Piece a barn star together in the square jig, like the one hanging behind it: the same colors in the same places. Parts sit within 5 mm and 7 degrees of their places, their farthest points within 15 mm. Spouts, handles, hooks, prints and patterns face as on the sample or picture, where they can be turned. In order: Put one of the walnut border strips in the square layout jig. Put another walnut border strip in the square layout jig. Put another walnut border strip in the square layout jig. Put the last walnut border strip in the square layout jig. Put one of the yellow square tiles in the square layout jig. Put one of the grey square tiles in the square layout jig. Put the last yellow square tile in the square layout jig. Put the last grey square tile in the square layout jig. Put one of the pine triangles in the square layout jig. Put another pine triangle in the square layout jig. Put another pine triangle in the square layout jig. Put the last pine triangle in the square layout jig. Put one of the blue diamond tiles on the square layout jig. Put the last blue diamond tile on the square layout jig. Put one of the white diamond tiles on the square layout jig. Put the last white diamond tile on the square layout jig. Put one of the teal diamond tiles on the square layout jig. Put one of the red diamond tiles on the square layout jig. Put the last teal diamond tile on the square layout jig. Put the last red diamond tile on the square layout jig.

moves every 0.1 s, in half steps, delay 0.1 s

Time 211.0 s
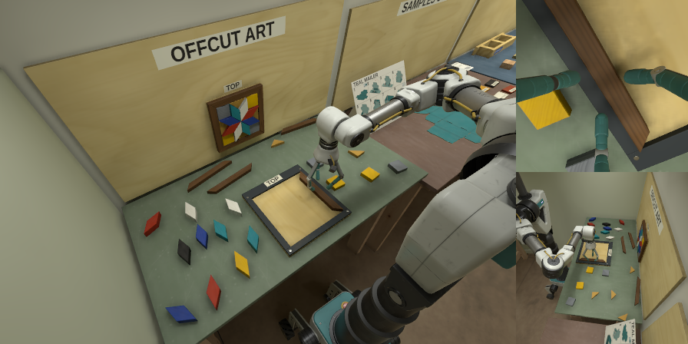C546 R555678403501600501410501544053t500467699i529516700m471516700e642593425

R500480497
hold
hold
hold
B500500501
B503503509
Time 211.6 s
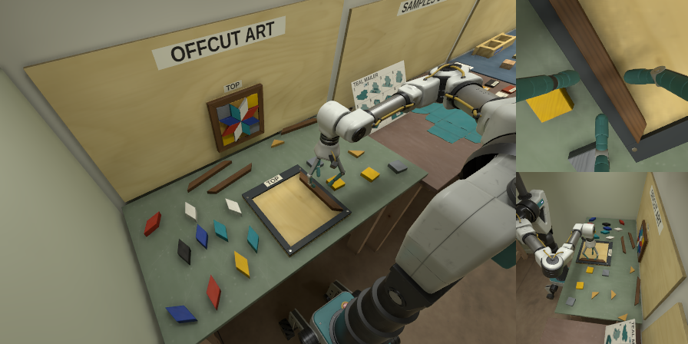C546 R555675403501600500410501544054t500467699i529516700m471516700e642592425

B507507525
B511513543
R493500496501500498500 B514517556
B517520564
R495498493 B518520567
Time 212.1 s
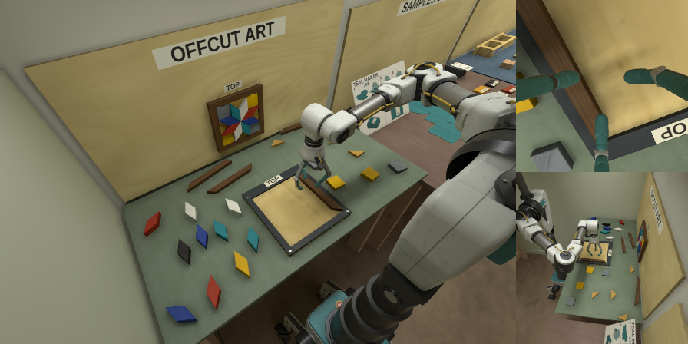C546 R535675399501600501405501532054t500467699i529516700m471516700e612592433

B517519564
B514516555
B510511541
B506506523
hold
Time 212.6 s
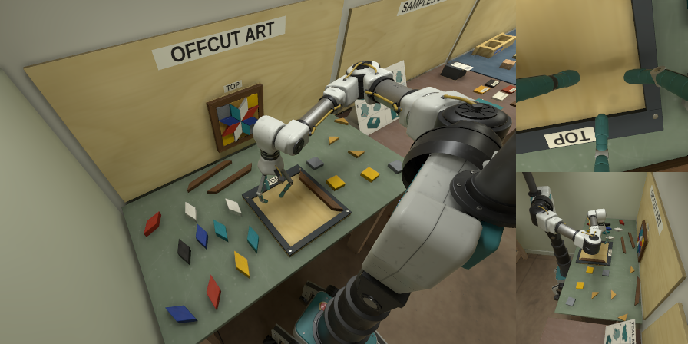C546 R506675388501600501401501514054t500467699i529516700m471517700e582592437

hold
hold
hold
hold
hold
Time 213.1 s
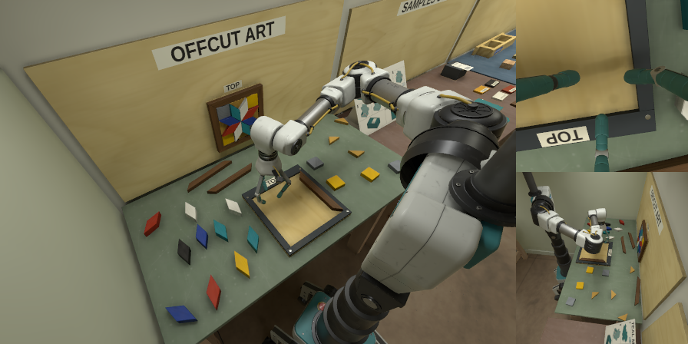C546 R505676388501600501401501512054t500467699i529516700m471517700e580592437

hold
hold
hold
hold
R505494510501496498500
R515488526501492498500
